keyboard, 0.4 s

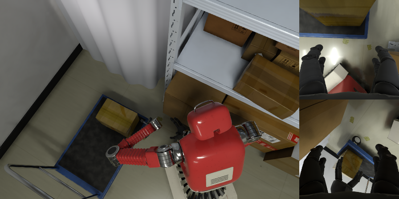R 125 1680 349, -51 75 42, -1 48 -88, 126, tips 18 -74 147, 18 74 147, -18 75 147, -18 -74 147. L -69 1695 358, -25 96 12, 48 2 88, 126, tips 18 74 146, 18 -74 147, -18 -74 147, -18 74 147. Camera 2025, -3 94 33, 100 3 0

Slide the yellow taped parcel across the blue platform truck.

L> d5 r3 w2
